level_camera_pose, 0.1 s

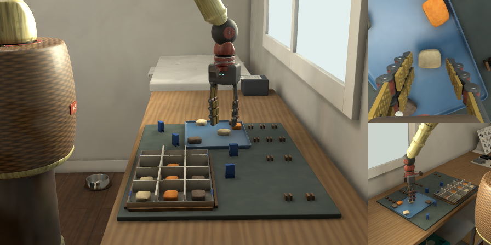R 121 418 1470, 0 100 0, 90 0 -43, 52. Camera 487, -1 28 96, 100 2 0
R530605617500600500590500457052

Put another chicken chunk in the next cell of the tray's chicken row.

R530609618500600500591500459052
